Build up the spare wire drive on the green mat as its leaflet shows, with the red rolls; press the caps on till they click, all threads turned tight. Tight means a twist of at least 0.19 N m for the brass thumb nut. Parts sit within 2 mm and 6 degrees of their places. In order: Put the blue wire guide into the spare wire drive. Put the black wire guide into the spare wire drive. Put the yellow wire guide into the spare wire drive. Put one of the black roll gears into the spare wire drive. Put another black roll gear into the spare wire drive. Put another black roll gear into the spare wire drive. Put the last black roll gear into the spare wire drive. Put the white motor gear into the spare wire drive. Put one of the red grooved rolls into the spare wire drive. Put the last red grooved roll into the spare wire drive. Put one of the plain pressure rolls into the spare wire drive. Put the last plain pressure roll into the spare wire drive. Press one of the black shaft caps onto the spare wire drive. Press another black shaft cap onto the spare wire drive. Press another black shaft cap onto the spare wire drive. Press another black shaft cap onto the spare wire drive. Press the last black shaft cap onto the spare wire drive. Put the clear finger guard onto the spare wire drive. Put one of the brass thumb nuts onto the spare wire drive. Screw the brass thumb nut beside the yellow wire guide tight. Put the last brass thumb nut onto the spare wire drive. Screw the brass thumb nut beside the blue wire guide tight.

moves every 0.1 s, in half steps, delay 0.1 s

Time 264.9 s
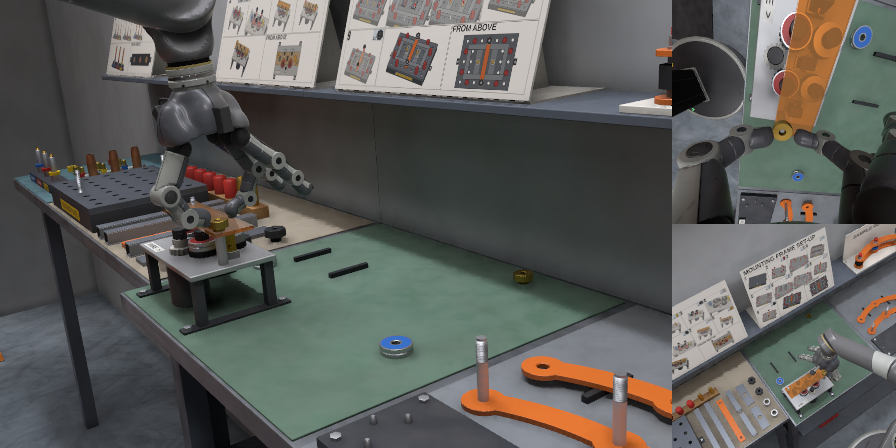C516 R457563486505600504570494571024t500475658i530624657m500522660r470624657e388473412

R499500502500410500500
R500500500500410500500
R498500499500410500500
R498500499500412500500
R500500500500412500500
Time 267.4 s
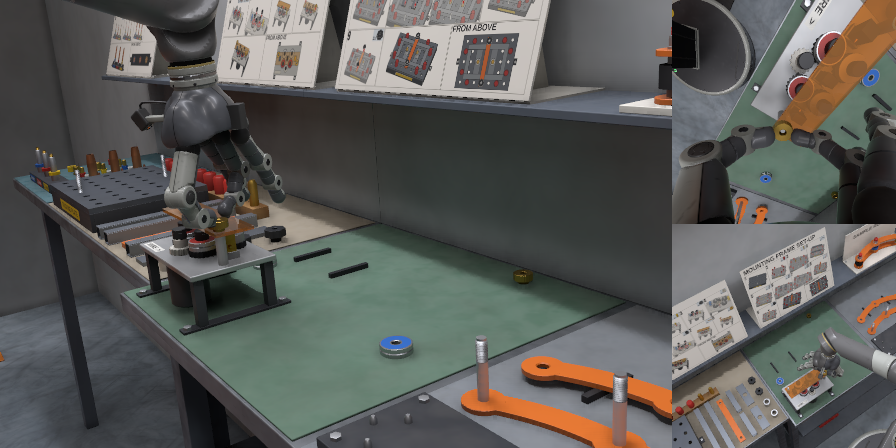C516 R456563486503600504551495586018t500477658i530608669m500519661r470607670e389473412

R503502500500590500500t500514492i500492504m500479487r500493504
R503502500500590500500t500514493i500494503
R503502500500594500500i500495502m500479488
R501502498500596500500i500496502r500498501
R501502498500596500500
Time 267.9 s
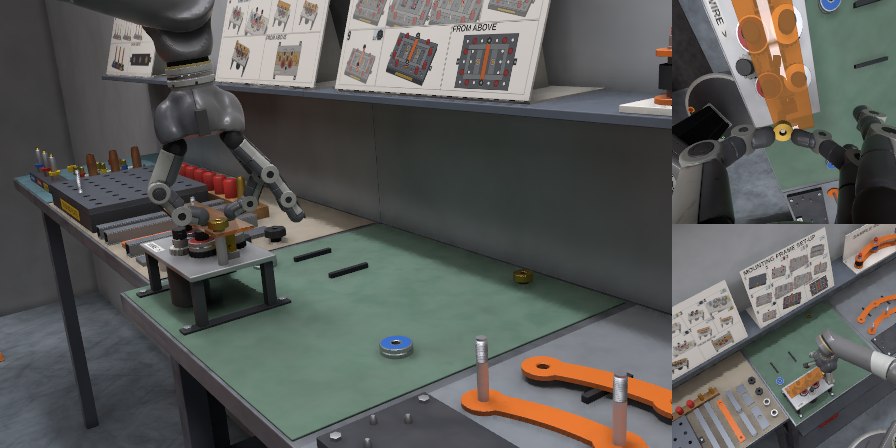C516 R457563486505600500599495516018t500477658i530598675m500519661r470599675e389473413

R501502498500592500500e497502515
R501502498498562499500
R503502500498528499500
hold
hold
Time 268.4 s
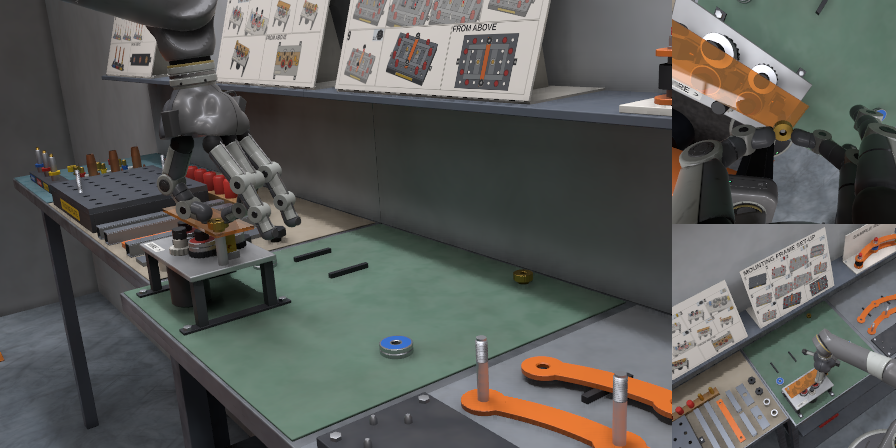C516 R456563486505600497588494453018t500477659i530595676m500519661r470598676e389474416

R501502498501542498500t500513493m500480488r500499500
R501502498500586500500
R501502498500600500500
R501502498498602499500r500498501
R501502498500604500500
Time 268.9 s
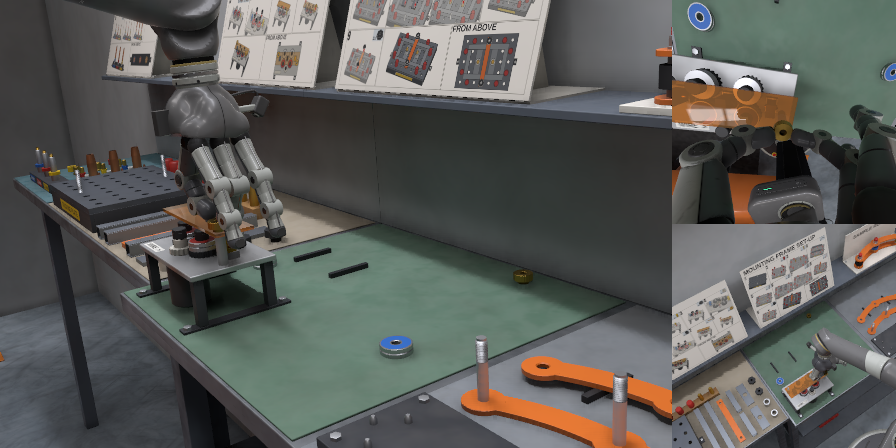C516 R456563486503600495554495416018t500477659i530595676m500519661r470596676e389474418

R503502500500604500500
R500500497500578500500
R498500499500544500500
R501500498500528500500
R501500498499524502500
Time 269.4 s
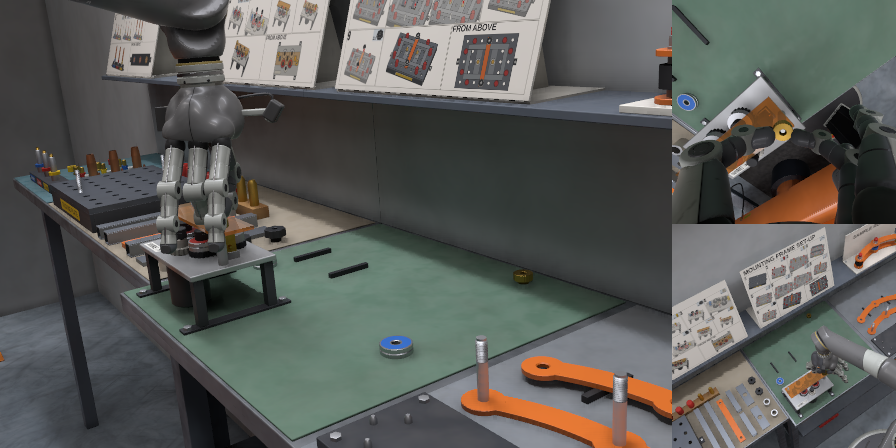C516 R456563486499600495481495402018t500477659i530595676m500519661r470595677e390475420

R501500498500524500500
R501502498498524499500
R501502498500524500500
R501502498500524500500m500481488
R501500498500524500500
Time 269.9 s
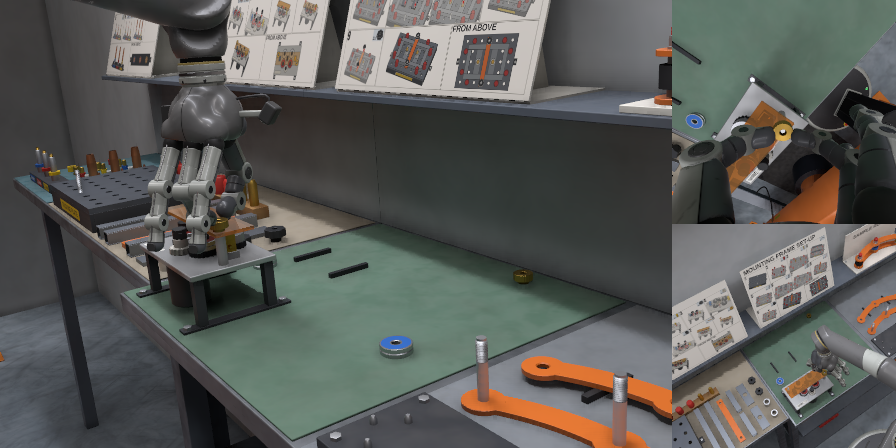C516 R456563486497600495459494409018t500477659i530595676m500519661r470595677e390475420

R500500500499524502500
R498500499499522502500
R498502499500522500500
R500502500500516500500
hold
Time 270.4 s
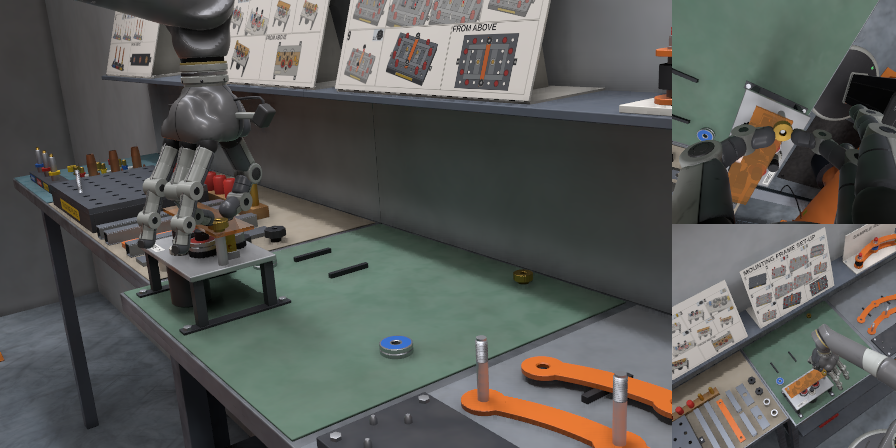C516 R456563486496600496441494419018t500477659i530595676m500519661r470595677e390475421

hold
hold
hold
R501502498500510500500
R501502498500516500500
R500502500498518499500
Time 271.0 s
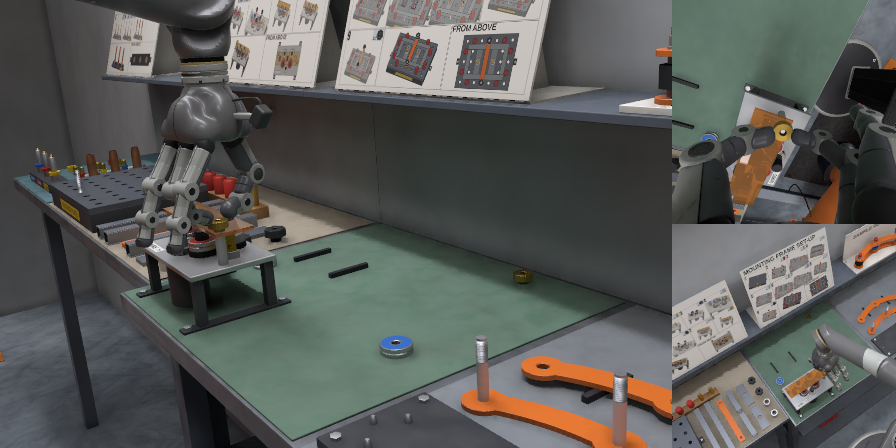C516 R456563486496600496436494423018t500477659i530595676m500519661r470595677e390475421

R498502499498518499500
R498502499500512500500
hold
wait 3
Rt500507497m500489495
Rt500500499m500499500
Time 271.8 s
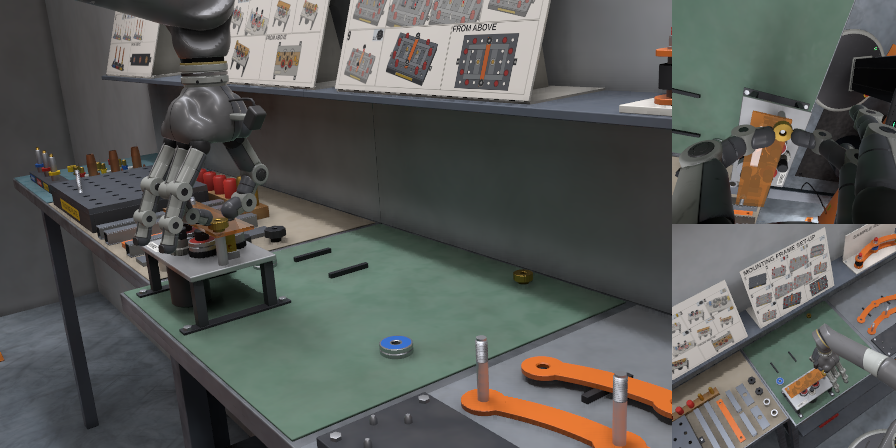C516 R456563486496600497429495430018t500477659i530595676m500519661r470595677e390475420

Rt500498500m500501500
R500502500t500497500m500503500
R500500500t500497500m500504500
Rt500497500
Rt500499500i500514493m500502500r500514493
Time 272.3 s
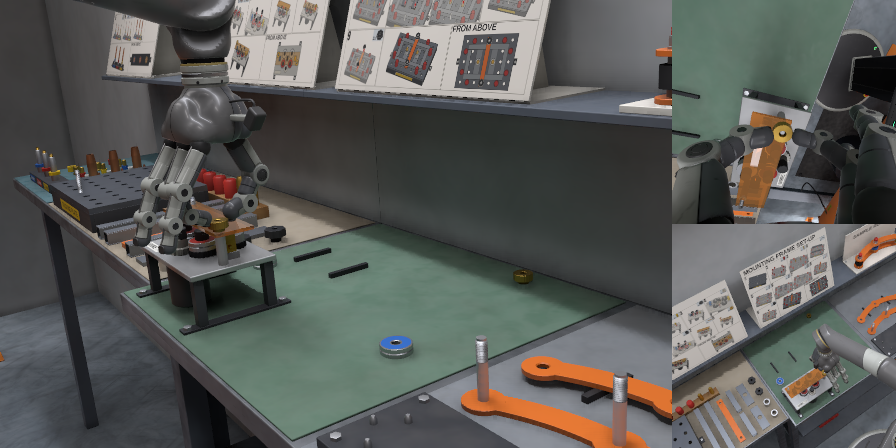C516 R456563485496600496429494430023t500475658i530595676m500521661r470595677e390475421

Rt500501500i500519489r500520488
R500494500i500519489r500521487
R501486498500498500500i500515489m500500499r500517488
R512482494497494498500i500512491r500511491
R527486487494486495500i500505495r500506494
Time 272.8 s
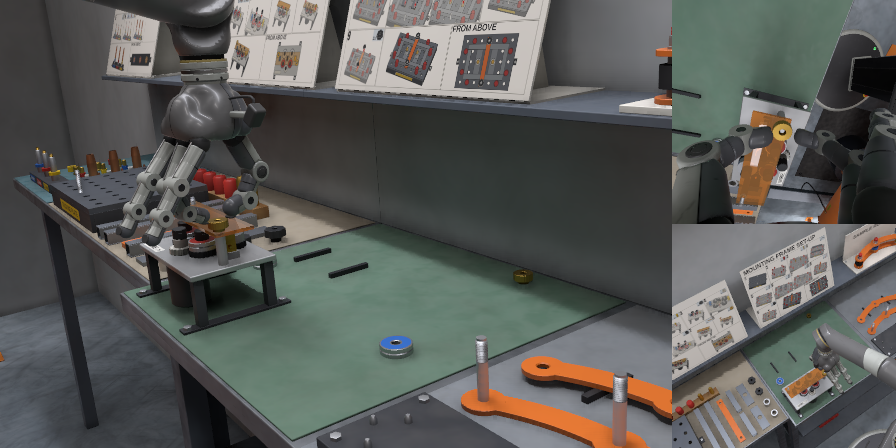C516 R456562485496600496429494430025t500475658i530617664m500523661r470618663e390475420

R540500482491478491500i500503497r500504496
R552516476489474487500i500505496r500505496
R561530477489470485500i500505496
R567538482489468485500i500505496r500505496
R570544489490468483500i500505496r500502498
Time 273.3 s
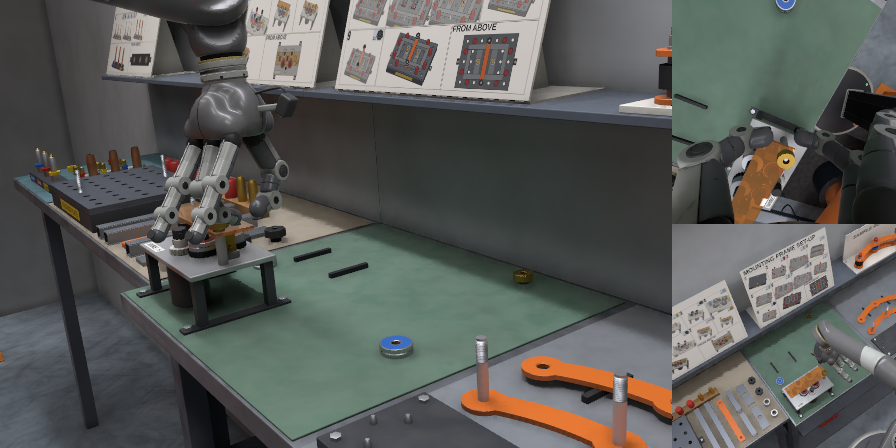C516 R468563480506599488445494417024t500475658i530620661m500522660r470623659e391476424

R575546495491468481500
R578546505494468481500r500501499
R581548512495468479500
R584546517495468479500i500503497
R586544521497468480500
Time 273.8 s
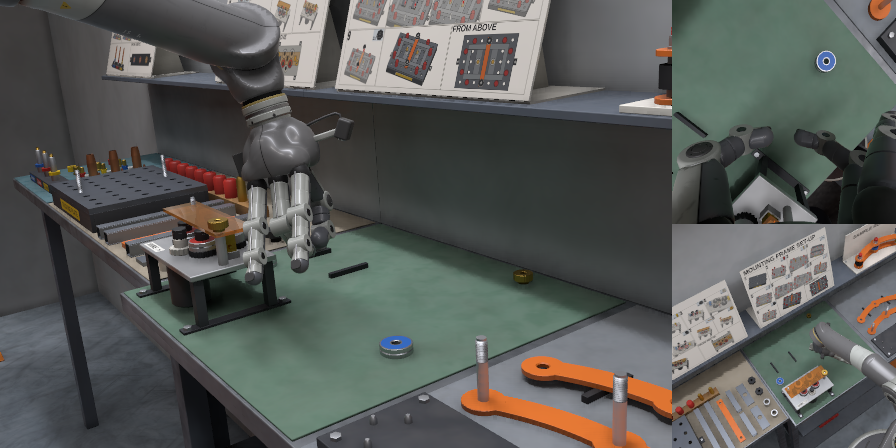C516 R490576479526595485472493404024t500475658i530623659m500522660r470623659e397480433

R591540524498468479500
R593536525501468478500
R592530527502468480500
R594524524502466480500
R597516523502466480500
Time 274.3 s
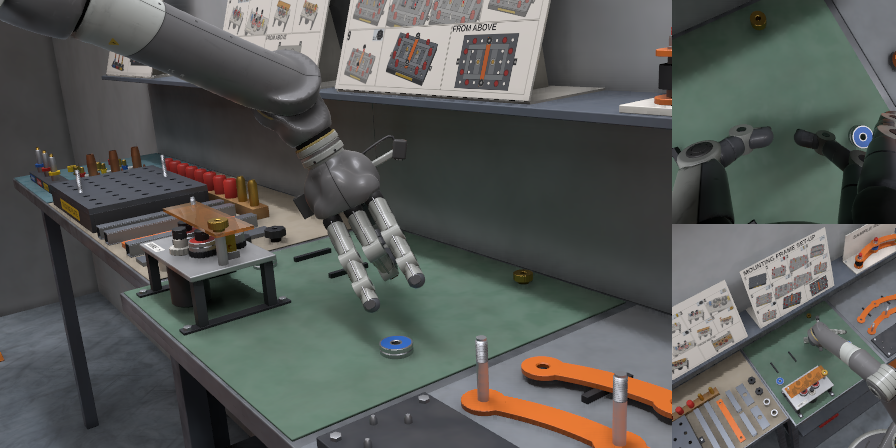C516 R515587486545589493501492400024t500475658i530622659m500522660r470623659e406486443

R596510521504466481500
R595504519506466482500
R594500514507466483500
R586496511509468484500
R573494508508474486500
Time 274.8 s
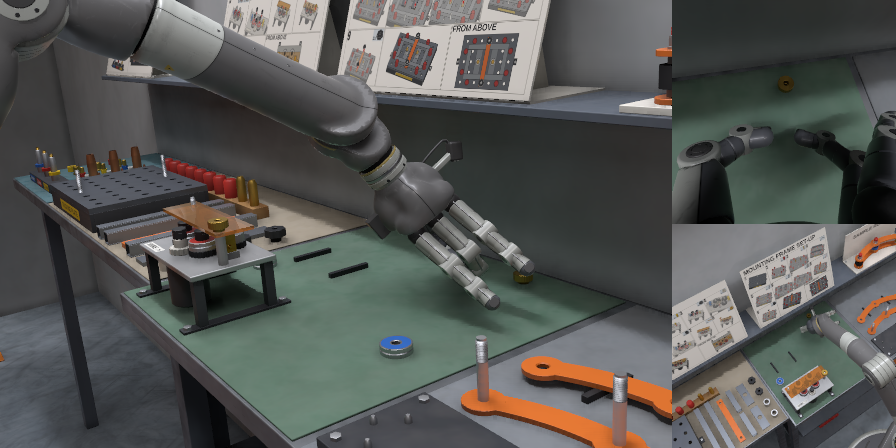C516 R542589491558581512531492405024t500475658i530622659m500522660r470623658e422492443

R554494507505480489500
R534500505505488494500
R519500501505494496500
R506498502
hold
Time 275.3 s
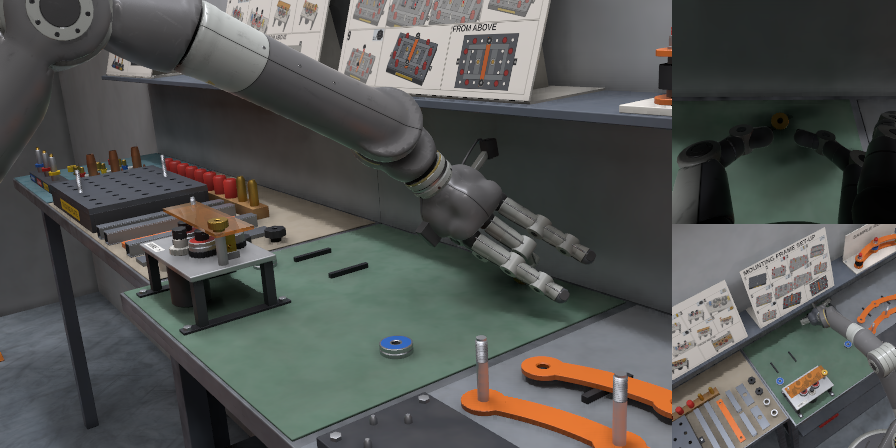C516 R555589493561576524545492411024t500475658i530622659m500522660r470623658e432496436

hold
hold
hold
R505506504t500496499m500505500
R510512507
R515520511m500504500
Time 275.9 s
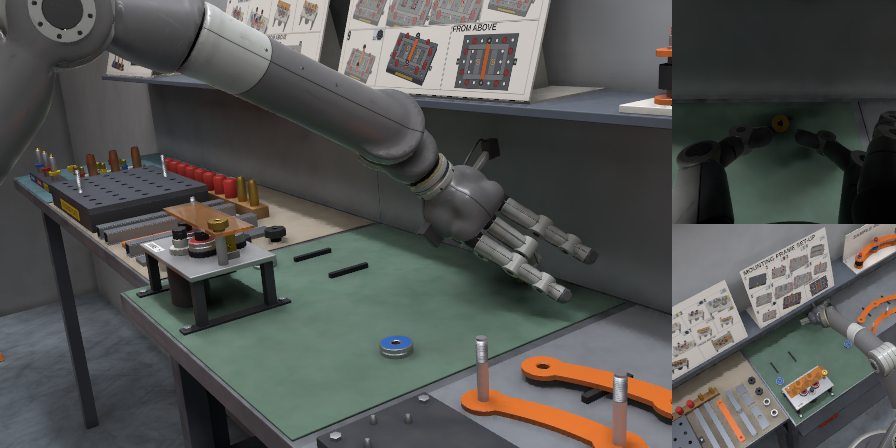C516 R556590493561575525545493411028t500473658i530622659m500525660r470623658e433496436

R518524513t500498500
R517520510
R511514505
hold
R500502500
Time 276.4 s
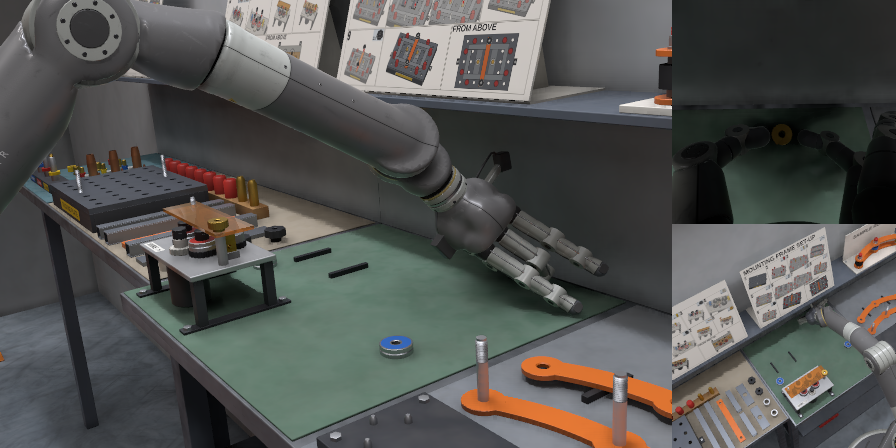C516 R560595496561575525545493411033t500471658i530622659m500527660r470623658e437501438

R500500500
hold
Rt500505500i500502498m500496500
Rt500506500m500495500
Rm500495500
Rm500495500
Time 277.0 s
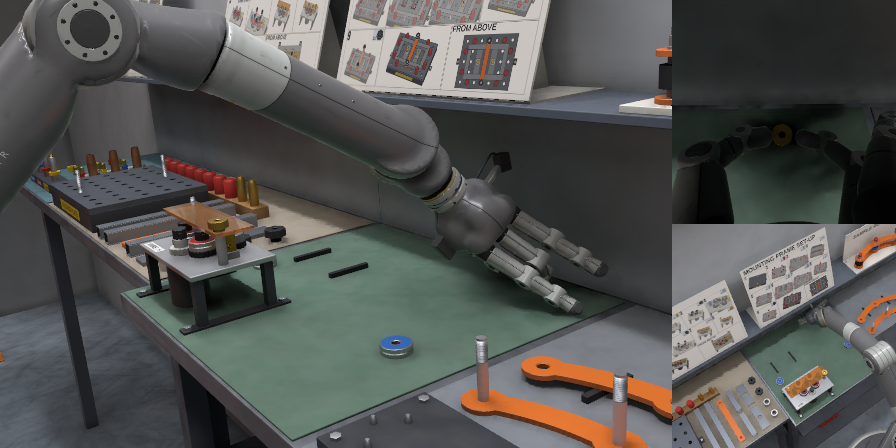C516 R560595496561575525545493411026t500474658i530622660m500524660r470623658e437501438

Rt500497500m500495500
Rt500497500m500495500
Rt500499500m500499500
Rt500503499i500502498m500497498r500500499
Ri500498501m500497498r500497503
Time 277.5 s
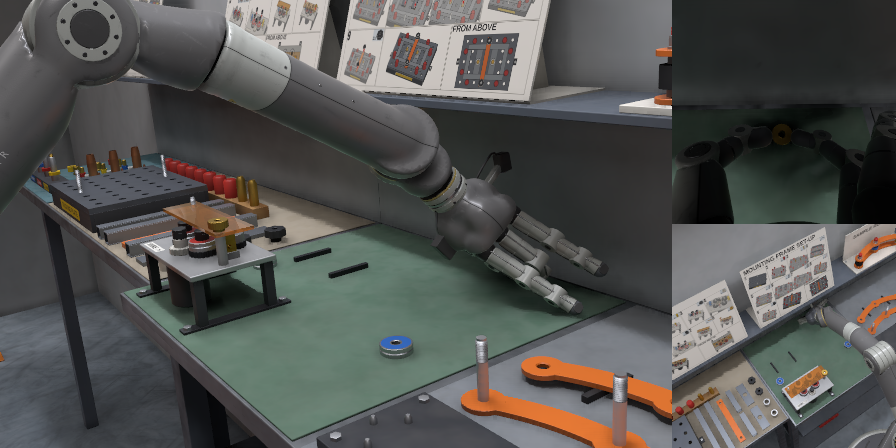C516 R560595496561575525545493411022t500474658i530621660m500519660r470623658e437501438

Rt500505499i500496503m500496498r500495505
R500498500t500504499i500496503r500495504
R500494500i500499501m500495498r500494505
R499492502500498500500t500504498i500501500m500493497r500495504
R494488501t500505498m500492497r500497503
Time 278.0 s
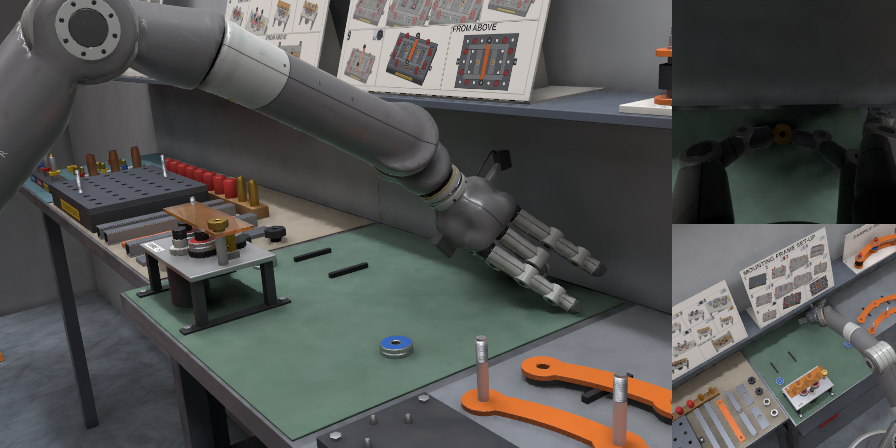C516 R560594496561575525545492411019t500476658i530613667m500518660r470616664e437501438

R487484498500496500500i500499500r500497502
R465482494500488500500t500504498i500495504m500493497r500496503
R443482490500482500500i500492505r500496503
R422482488502474501500t500505498i500492505r500498501
R405486491502468501500i500495503m500491496
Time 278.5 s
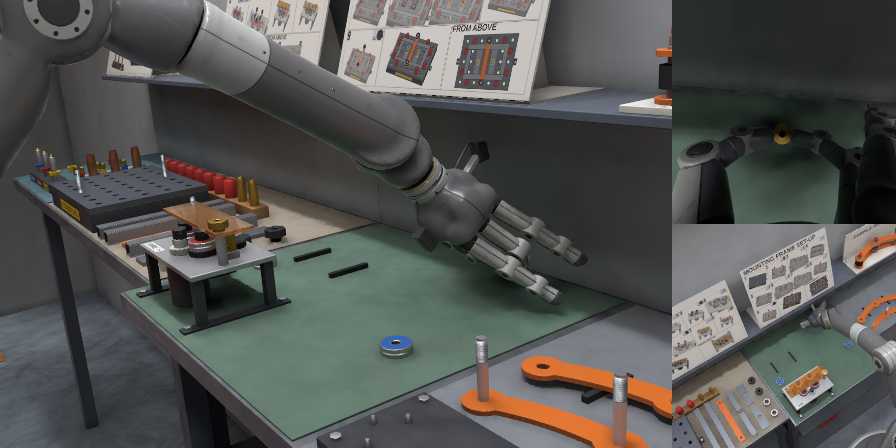C516 R550590495558575531555492417019t500476658i530607670m500518660r470610669e433495432

R400486492500466500500t500507497i500495503m500490495r500499501
R399484496499464502500t500508496i500495502m500488494r500496502e470464422
R400480502500464503500t500509496m500487493r500495503e468470432
R402476505500462503500i500497501m500486493r500497502e464474441
R403470511500460503500i500495502r500496502e461478452
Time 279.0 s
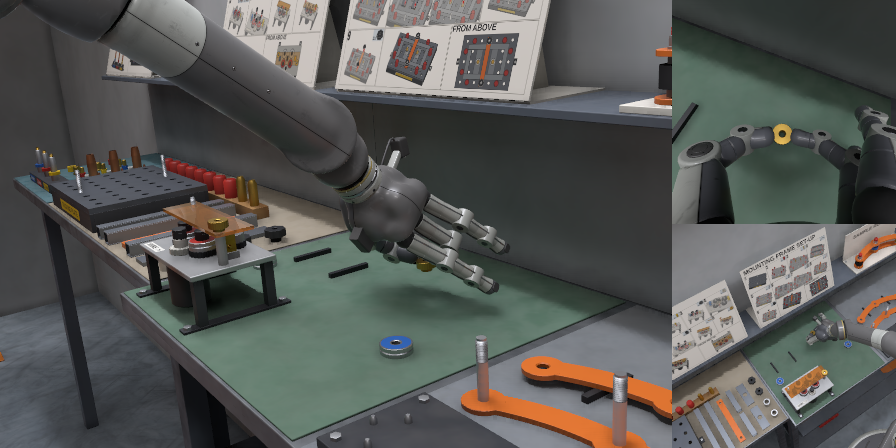C516 R523585494546575548578492438019t500476658i530600674m500518660r470605672e424483412

R407464516500462503500r500497501
R409460523500462503500
R410456529500460503500i500498501r500497501
R410454531500460503500r500495502
R414454534500462503500
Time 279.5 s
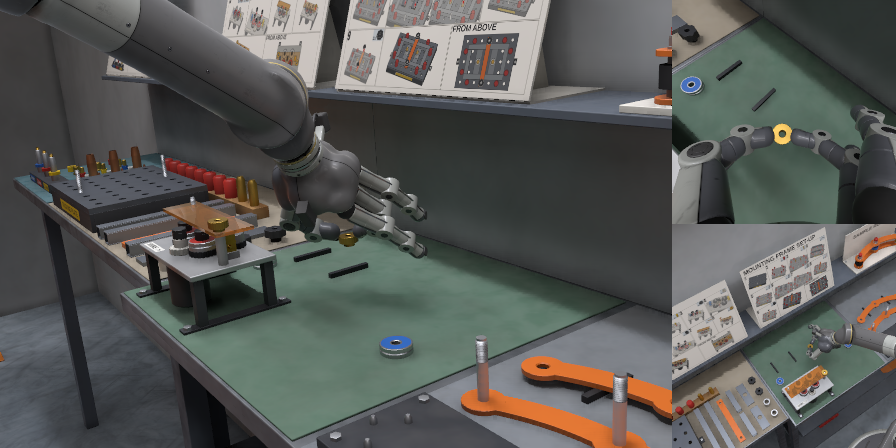C516 R497575500526576560595491470019t500476658i530595676m500518660r470600674e412478403

R413456538502462504500t500509495r500495502
R413458541503462502500
R414462544502462501500
R413464545499460502500e496498502
R413468548500460503500e504502501
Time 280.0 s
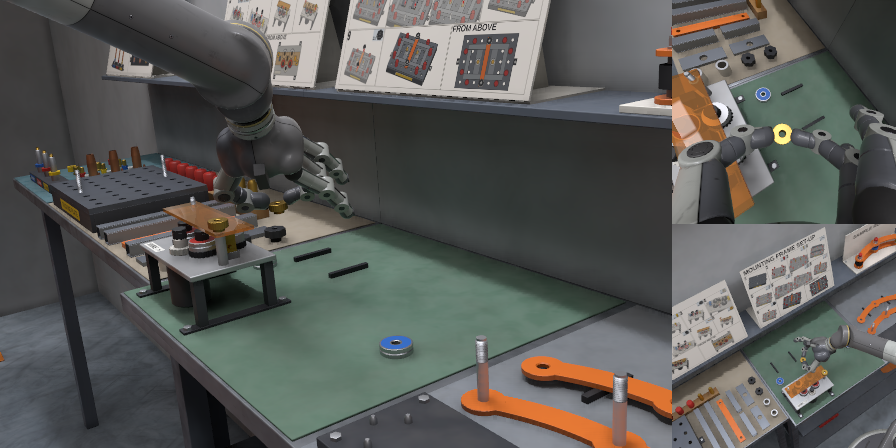C516 R472564510504575566600492504019t500476658i530594676m500518660r470595676e402475403

R415470549500462503500e510502503
R411474551500462503500e516504505
R415482549502464501500t500508496m500488493e525506506
R427490543502468501500m500487493
R440498535500474500500
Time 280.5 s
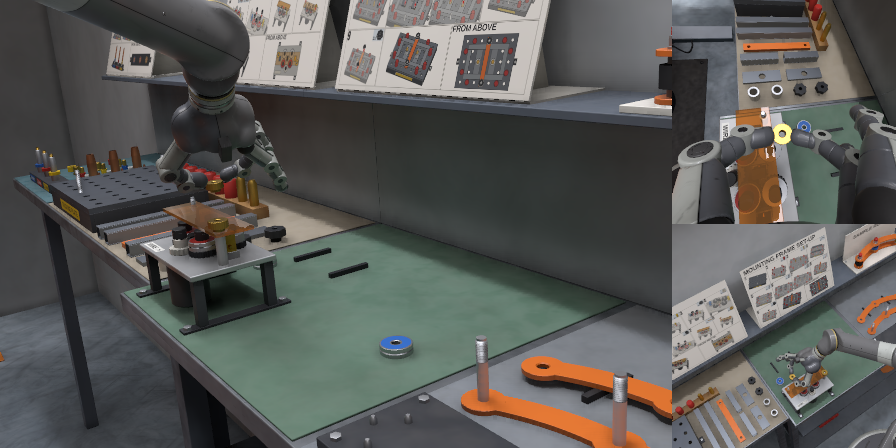C516 R448557524481575563592492538019t500476658i530594676m500518660r470595676e405475404

R458506524499482502500t500507496m500489494
R476510512500490503500t500504498i500499500m500493497r500499501
R492506504502496501500
hold
Ri500501500m500493496
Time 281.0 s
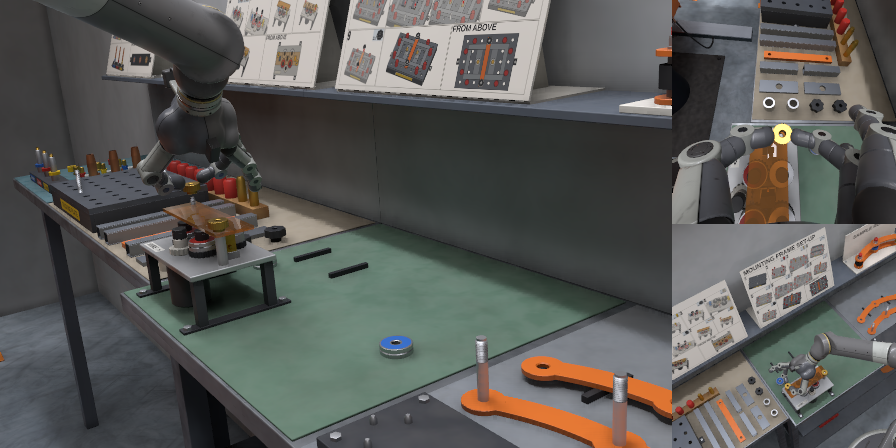C516 R440559528473575560587493549019t500476658i530593676m500518661r470594677e410477406

hold
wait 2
R500504500
R501506498
R501508498
R501512498
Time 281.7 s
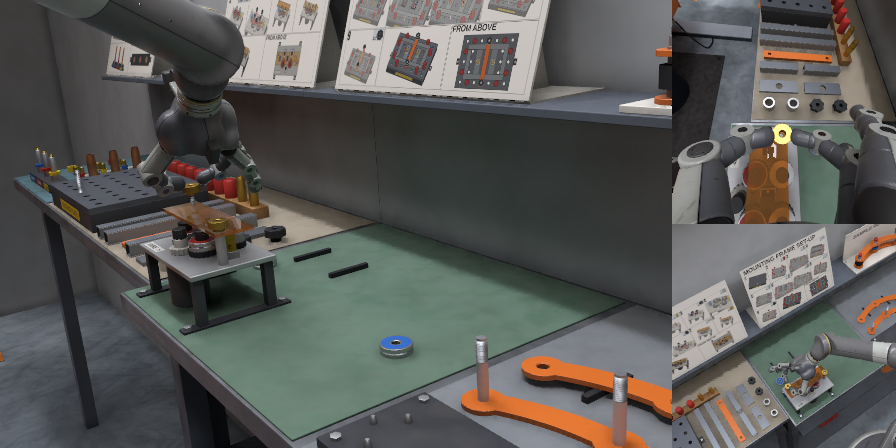C516 R440559528473575560587493549019t500476658i530594676m500518660r470594677e411477406

R500514500
R500512500
hold
Rt500506498m500491496r500501499
Rt500507497m500490495
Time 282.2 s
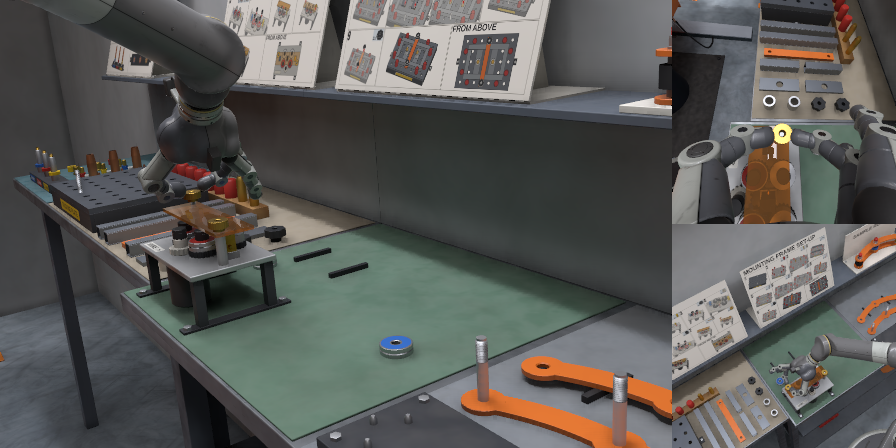C516 R440562528473575560587493549019t500476658i530594676m500518660r470594677e412478406

Rm500488494
Rt500506498m500490496
Rt500502499m500497499
Rt500499500m500501500r500499501
Rt500497500m500502500
Rm500503500
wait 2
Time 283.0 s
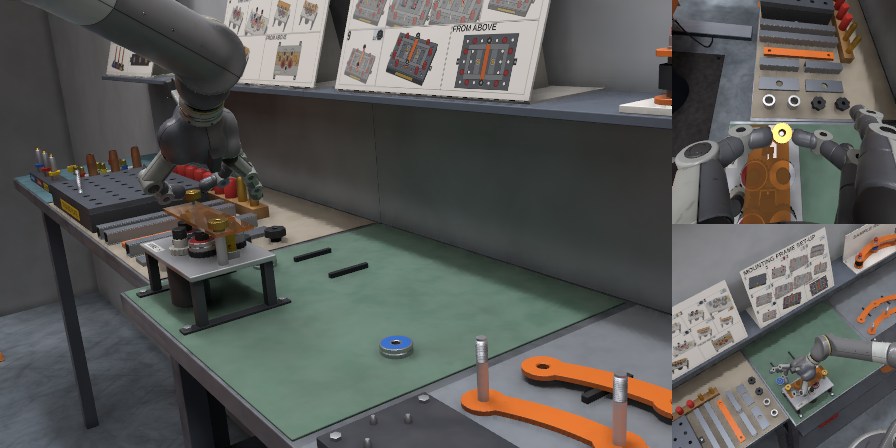C516 R441562528473575560587493549023t500474658i530594676m500520660r470594677e412478406

hold
R500500500498500499500t500501500i500515492m500502500r500515492
R499500502489494495500i500517491r500523487
R498500503481486489500i500517490r500522486
R499500504478484486500t500501500i500516489r500514490
R500498503476484485500i500513490r500510492
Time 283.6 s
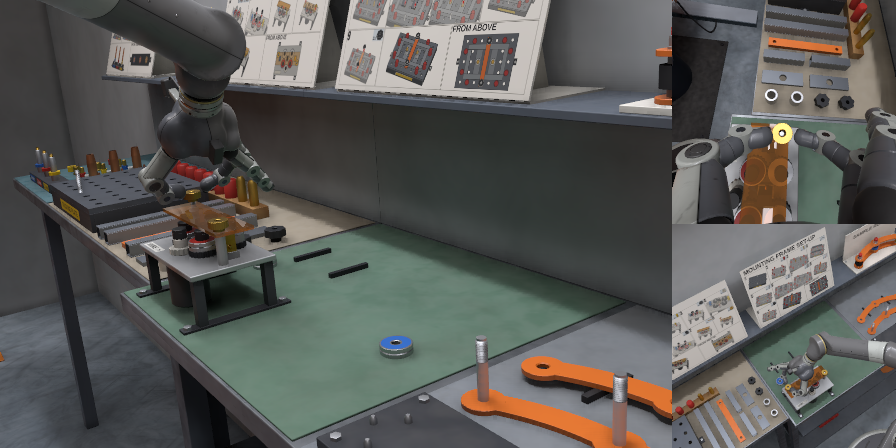C516 R440562528473582551583493555025t500474658i530612667m500523660r470615665e413478408

R499498502477484484500t500501500
R498500503479482482500t500501500
R498500503479482482500
R500500503479484482500
R499500502481484481500
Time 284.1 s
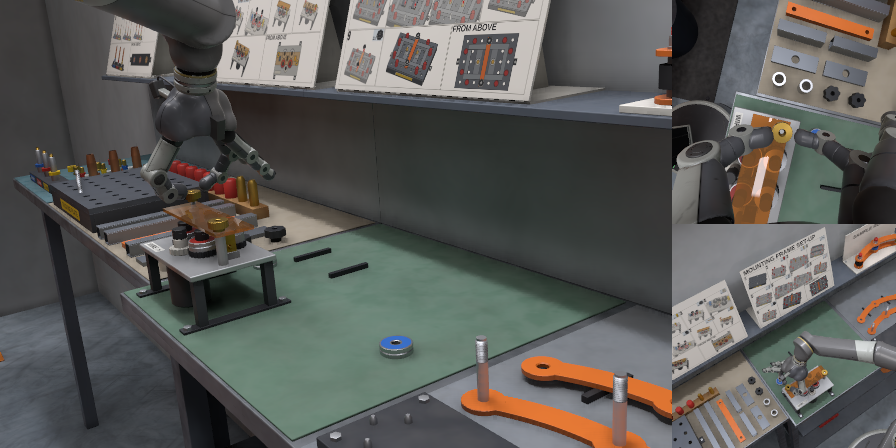C516 R441562528481594529572494569025t500475658i530623658m500523660r470624658e416481417

R498500503482484480500
R498500503481484479500
R498502503481484479500
R496502502484482478500
R496502502485484479500t500501500
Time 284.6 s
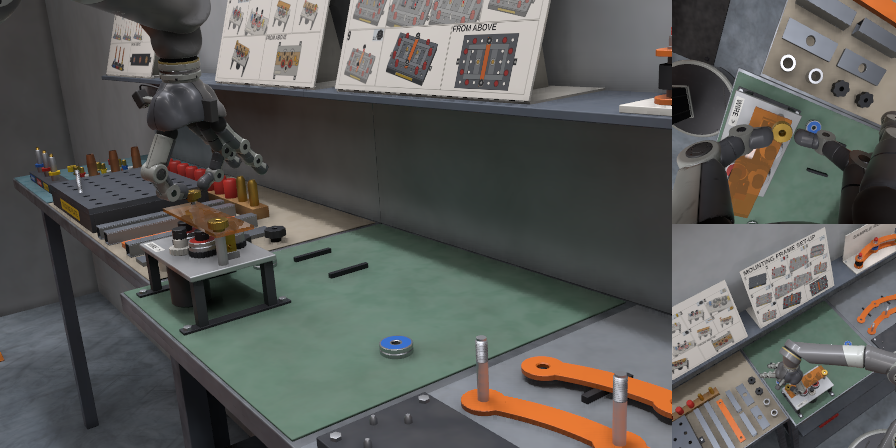C516 R440563528496599511560494580025t500475658i530623658m500523660r470624658e416483426

R499502502491490486500
hold
hold
R500500500
R500500500500494500500
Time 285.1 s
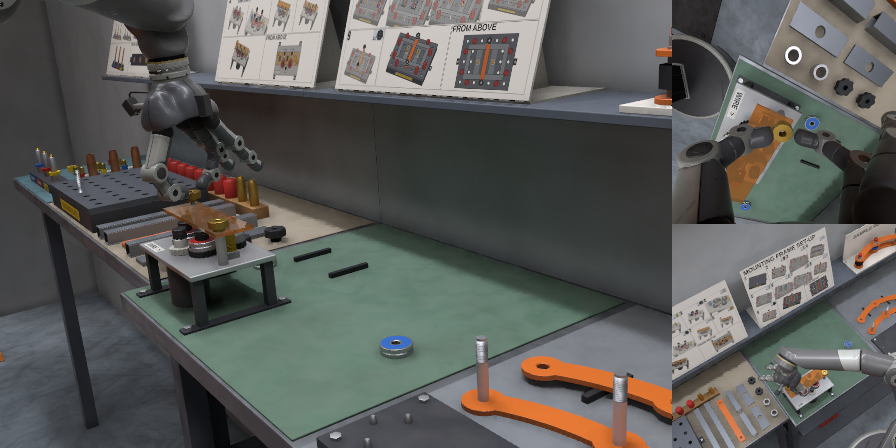C516 R440563528504600505554494584024t500475658i530623658m500523660r470624658e415483429

R500500500500460500500
R499502502499424502500e525508493
R499502502499408502500
R500500500500404500500t500501499
R500500500500404500500
